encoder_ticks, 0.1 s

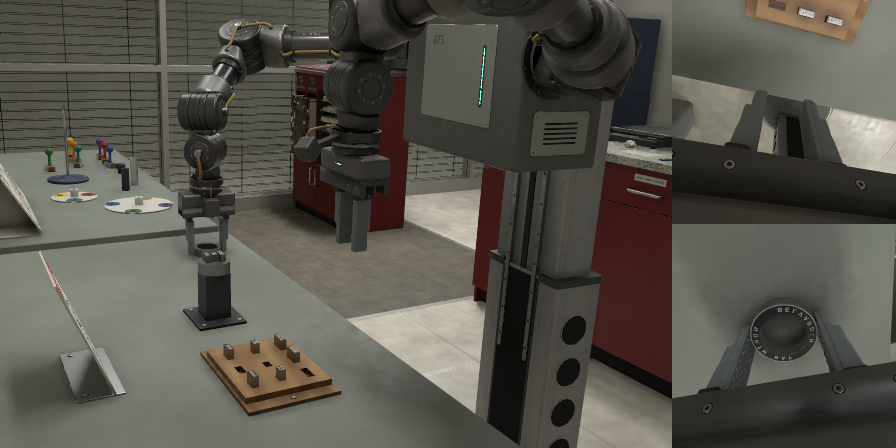R joints 91 42 -123 98 -58 -4 -125, 496 -345 15, 0 0 -100, -100 0 0, 57. L joints 111 33 -113 125 -71 8 3, 440 223 190, 0 0 -100, 7 -100 0, 33. Torso joints 834. Base. Camera 860 1058 464, -41 -87 -26, -91 42 4
3081,2527,648,3165,1392,2006,623,57,3307,2424,762,3465,1242,2138,2085,33,834,0,0,2048

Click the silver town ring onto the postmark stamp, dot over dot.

3090,2531,650,3173,1384,2009,628,46,3307,2424,762,3466,1242,2138,2085,33,834,0,0,2048
